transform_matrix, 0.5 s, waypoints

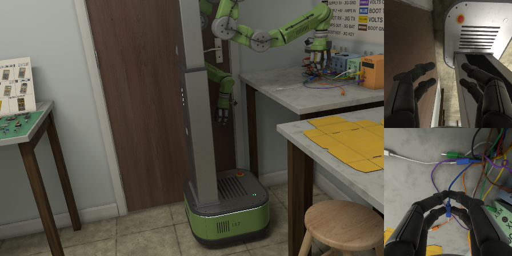R 464 -231 936, -1 0 -100, 92 39 -1, 0, tips 19 -4 146, 18 5 147, -18 11 146, -18 -10 146. L 56 192 600, -25 0 -97, 0 -100 0, 50, tips 18 33 146, 18 -33 146, -18 -33 146, -18 33 146. Base. Camera -407 -1714 1305, 14 93 -35, 98 -19 -10
right matrix: -0.387 0.922 -0.008 0.464 0.922 0.387 -0.001 -0.231 0.002 -0.008 -1.000 0.936; gripper: 0.000; thumb: 0.019 -0.004 0.146; index: 0.018 0.005 0.147; middle: -0.018 0.011 0.146; ring: -0.018 -0.010 0.146
left matrix: 0.969 0.001 -0.248 0.056 0.001 -1.000 0.001 0.192 -0.248 -0.001 -0.969 0.600; gripper: 0.050; thumb: 0.018 0.033 0.146; index: 0.018 -0.033 0.146; middle: -0.018 -0.033 0.146; ring: -0.018 0.033 0.146
base: 0.000 0.000 0.000

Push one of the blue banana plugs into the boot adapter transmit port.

right matrix: -0.954 0.300 -0.003 0.525 0.300 0.954 -0.004 -0.231 0.002 -0.005 -1.000 0.946; thumb: 0.019 0.025 0.127; index: 0.018 -0.036 0.116; middle: -0.018 -0.028 0.119; ring: -0.018 0.029 0.119
left index: 0.018 -0.033 0.147; middle: -0.018 -0.033 0.147; ring: -0.018 0.033 0.147
